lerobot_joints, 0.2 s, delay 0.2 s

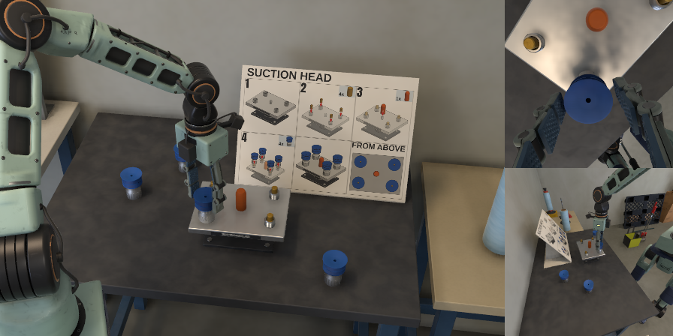R joints 4 44 -58 109 46 54 155, 345 -339 964, -1 0 -100, -85 -52 1, 61. Torso joints 411. Base. Camera -705 -160 1930, 74 -20 -64, -26 -97 0
{"j1.pos": 3.7, "j2.pos": 44.1, "j3.pos": -57.5, "j4.pos": 109.2, "j5.pos": 46.2, "j6.pos": 53.8, "j7.pos": 154.5, "grip.pos": 45, "t1.pos": 411.0, "forward.pos": 0.0, "left.pos": 0.0, "turn_left.pos": 0.0}

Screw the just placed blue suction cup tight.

{"j1.pos": 6.6, "j2.pos": 41.3, "j3.pos": -52.9, "j4.pos": 109.4, "j5.pos": 41.9, "j6.pos": 51.1, "j7.pos": 134.9, "grip.pos": 16, "t1.pos": 411.0, "forward.pos": 0.0, "left.pos": 0.0, "turn_left.pos": 0.0}
